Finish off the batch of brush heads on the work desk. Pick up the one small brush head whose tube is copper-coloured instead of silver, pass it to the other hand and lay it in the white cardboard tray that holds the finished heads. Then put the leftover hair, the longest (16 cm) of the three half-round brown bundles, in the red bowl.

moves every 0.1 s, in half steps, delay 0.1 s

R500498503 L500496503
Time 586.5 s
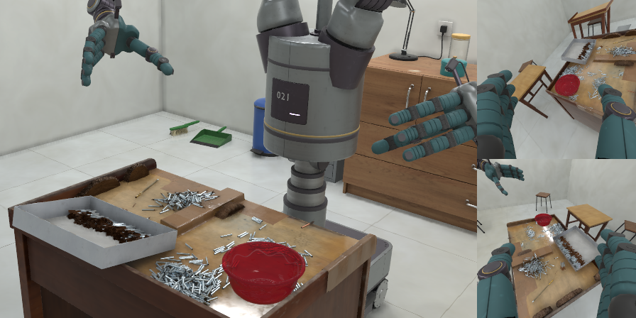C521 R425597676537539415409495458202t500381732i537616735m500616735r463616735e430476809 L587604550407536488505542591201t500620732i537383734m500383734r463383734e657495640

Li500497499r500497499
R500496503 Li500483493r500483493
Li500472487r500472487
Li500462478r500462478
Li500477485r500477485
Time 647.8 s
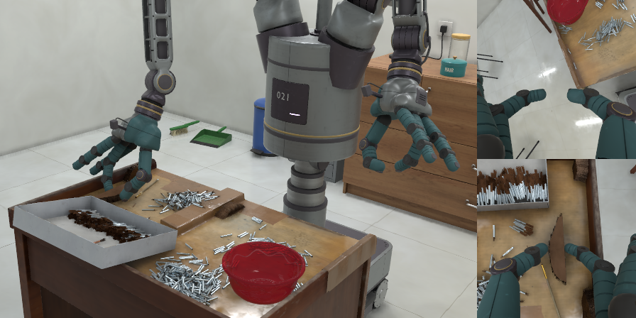C521 R417686664466587463423497563038t500465732i537665706m500531735r463665706e448503725 L598637591483585450453538580045t500538708i537336707m500465711r463336707e600455656

Rt500504501m500494500
Rt500505500m500494499
Rt500506499m500493499
Rt500507499m500497499
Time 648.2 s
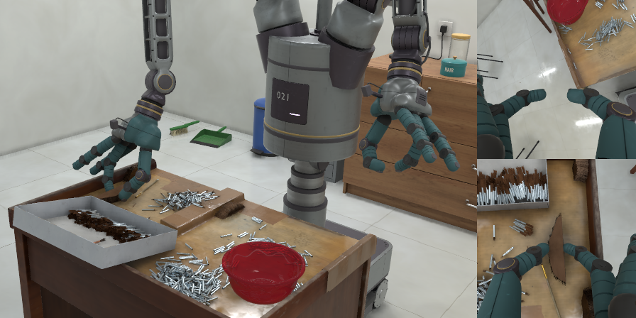C521 R417686664466587463423497563031t500469733i537664706m500529736r463665706e448503725 L599637591483585450453538580045t500538708i537336707m500465711r463336707e600455656

Rt500504499i500499501m500494498r500499501
Rt500507498i500495504m500489496r500495504
Rt500508497i500490508m500485495r500490508
Ri500490508r500490508
Ri500490508r500490508
Ri500490507r500490507
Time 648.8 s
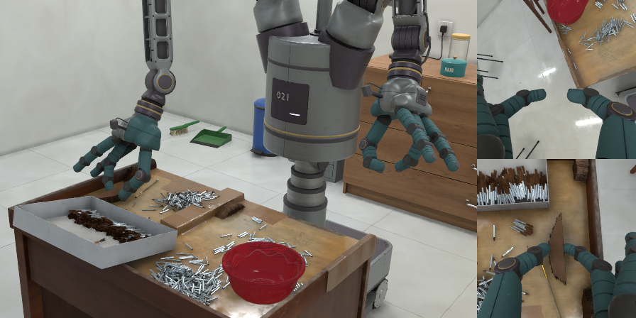C521 R417686664466587463423497563029t500470732i537655714m500527735r463655714e448503725 L599637591483585450453538580045t500538708i537336707m500465711r463336707e600455656

Ri500490507r500490507
Ri500489507r500489507
Ri500489507r500489507
R500494503i500489506r500489506
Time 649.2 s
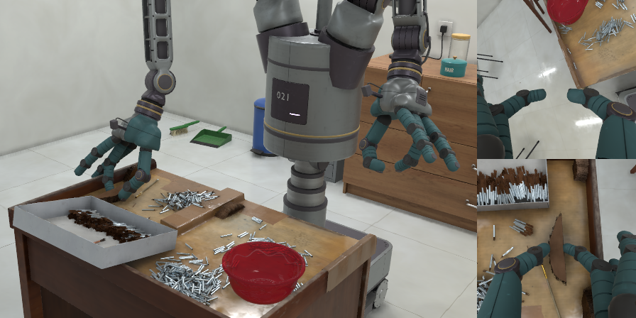C521 R417686664466587463423497563029t500470732i537641724m500527735r463641724e448503725 L599637591483585450453538580045t500538708i537336707m500465711r463336707e600455656

R501490501i500489506r500489506
R504478499500498500500i500489505r500489505
R507468496i500490505r500490505
R513452493499498499500m500488496r500492504
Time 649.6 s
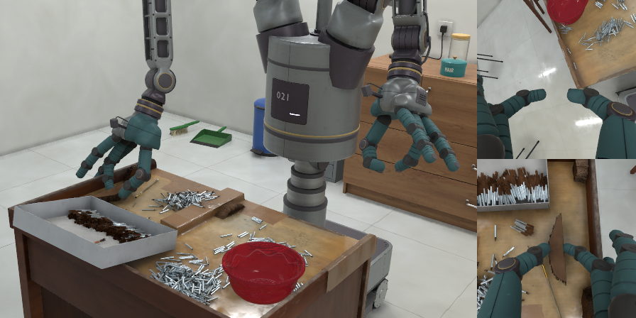C521 R417683663467587463422497563029t500470732i537629730m500527735r463630729e449499726 L598637591483585450453538580045t500538708i537336707m500465711r463336707e600455656

R518442487500496497500m500487496
R528432477500494497500
R539428468501492499500
R552430458501490499500
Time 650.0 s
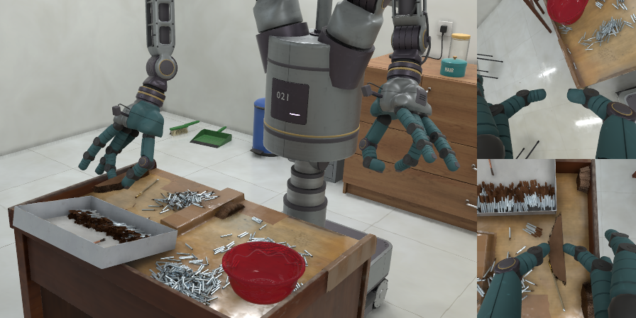C521 R422671660469587461420499560029t500470732i537625732m500527735r463625732e454488727 L599637591483585450453538580045t500538708i537336707m500465711r463336707e600455656

R559436451501488499500
R564448442500488500500
R568462435501486501500
R569474428501486501500
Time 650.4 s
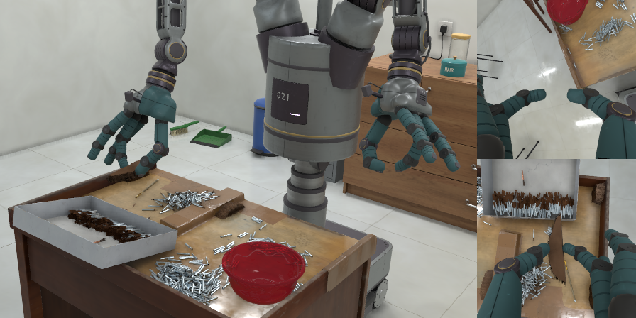C521 R435660648473587459415499553029t500470732i537625732m500527735r463625732e467479722 L599637591483585450453538580045t500538708i537336707m500465711r463336707e600455656

R571484424501486501500
R574490424500484500500
R574490424499484501500
R572488425499486501500
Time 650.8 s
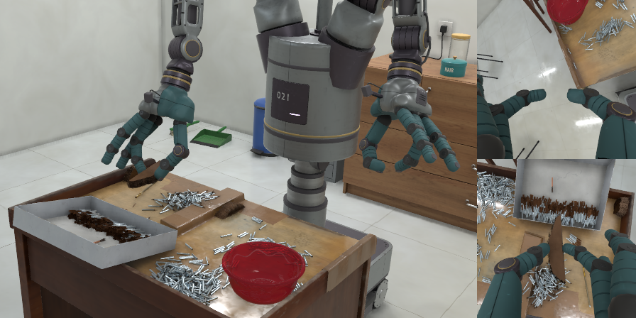C521 R450657632477588458410498543029t500470732i537625732m500527735r463625732e480479712 L599637590483585450453538580045t500538708i537336707m500465711r463336707e600455656

R572488425500486500500
R571488424499486501500
R572490425499486501500
R574490424497486500500
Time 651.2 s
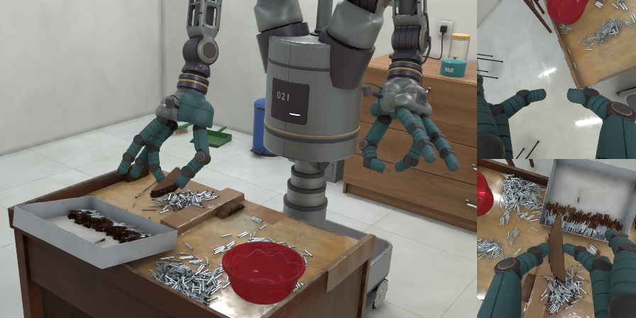C521 R465656615481588456406497534029t500470732i537625732m500527735r463625732e495481704 L599637591483585450453538580045t500538708i537336707m500465711r463336707e600455656

R574488424497486500500
R571490427497488500500
R572488425496488501500
R571488424496488501500
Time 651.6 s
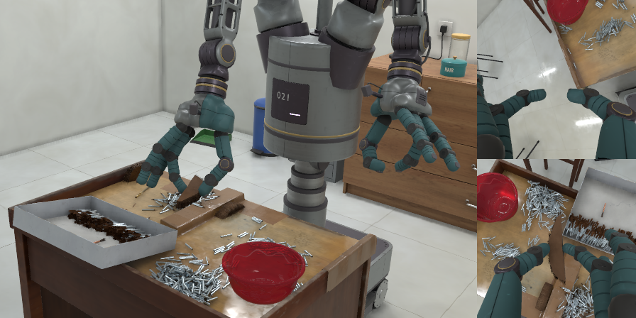C521 R480655598486588454403498525029t500470732i537625732m500527735r463625732e510485697 L599637591483585450453538580045t500538708i537336707m500465711r463336707e600455656

R571488424496488501500
R572490425497488500500
R571490427494490500500
R568492427494490500500
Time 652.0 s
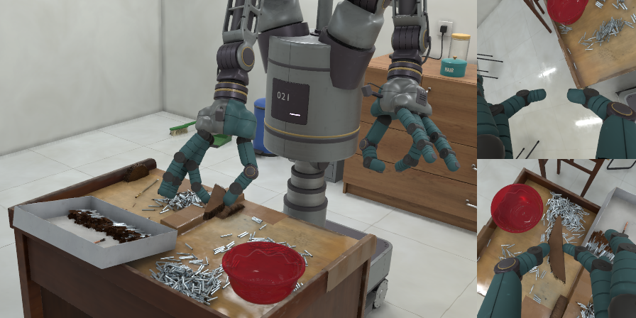C521 R498653579491587452401498516029t500470732i537625732m500527735r463625732e524492692 L599637591483585450453538580045t500538708i537336707m500465711r463336707e600455656

R564494428494490500500
R561500428496490499500e528558477
R554504430494492500500
R551508430493492499500
